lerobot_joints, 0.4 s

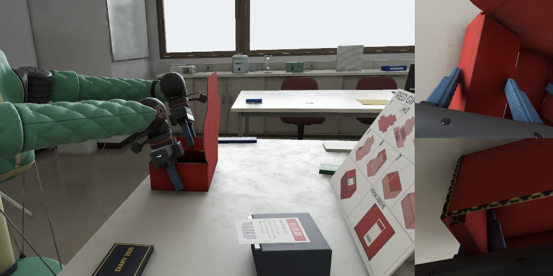R joints 92 25 -97 102 -107 76 -114, 798 55 778, 32 8 -95, -25 97 0, 9. L joints 73 60 -68 120 71 -78 76, 744 265 831, 40 -18 -90, 24 -93 29, 65. Torso joints 466. Base. Camera 1190 -665 1142, -37 89 -28, 92 38 -3
{"right_j1.pos": 92.3, "right_j2.pos": 25.1, "right_j3.pos": -96.6, "right_j4.pos": 102.0, "right_j5.pos": -106.9, "right_j6.pos": 75.6, "right_j7.pos": -114.4, "right_grip.pos": 8, "left_j1.pos": 72.6, "left_j2.pos": 60.3, "left_j3.pos": -68.0, "left_j4.pos": 120.0, "left_j5.pos": 71.1, "left_j6.pos": -78.4, "left_j7.pos": 75.6, "left_grip.pos": 59, "t1.pos": 465.8, "forward.pos": 0.0, "left.pos": 0.0, "turn_left.pos": 0.0}

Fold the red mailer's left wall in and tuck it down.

{"right_j1.pos": 92.0, "right_j2.pos": 25.0, "right_j3.pos": -96.9, "right_j4.pos": 102.2, "right_j5.pos": -107.9, "right_j6.pos": 75.0, "right_j7.pos": -113.9, "right_grip.pos": 7, "left_j1.pos": 74.0, "left_j2.pos": 57.3, "left_j3.pos": -72.3, "left_j4.pos": 119.1, "left_j5.pos": 66.0, "left_j6.pos": -87.8, "left_j7.pos": 74.5, "left_grip.pos": 42, "t1.pos": 464.3, "forward.pos": 0.0, "left.pos": -0.1, "turn_left.pos": -0.1}
